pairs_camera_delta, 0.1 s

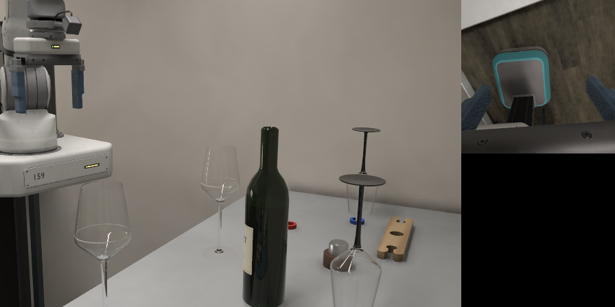R -338 -92 984, -2 98 19, -61 14 -78, 110. Base. Camera 1241, 2 -98 -19

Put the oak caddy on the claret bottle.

position x=+2 y=+1 z=-1 rotation rx=+0.1 ry=+0.0 rz=+0.1 | base forward=+22 left=+1 turn_left=+1.4
